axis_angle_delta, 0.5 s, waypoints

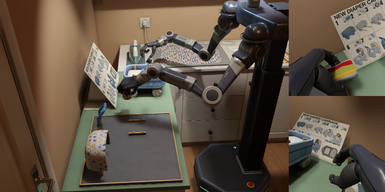R 583 -392 127, 40 50 -77, 86 7 50, 30, tips 15 24 124, 24 69 125, 7 69 125, -10 40 66, -22 39 60. L 697 125 159, 19 -32 -93, -98 2 -21, 44, tips 15 -15 124, 24 -75 125, 6 -74 125, -10 -42 56, -22 -42 51. Base. Camera 603 1476 973, 0 -85 -53, -100 2 -3

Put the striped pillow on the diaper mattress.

right position: 0.0 0.0 0.0; gripper: 3.0; thumb: 0.0 0.0 0.0; index: -0.1 0.0 0.1; middle: 0.0 0.0 0.0; ring: 0.0 0.0 -0.1; little: 0.0 0.0 0.0
left position: -2.2 -16.8 4.3; rotation: 0.00 0.27 -0.96 1.0; gripper: 3.0; thumb: 0.0 -1.3 -0.2; index: -0.1 0.6 -0.1; middle: 0.0 0.6 -0.2; ring: 0.0 0.0 0.0; little: 0.0 0.0 0.0
base: 0.0 0.0 0.0
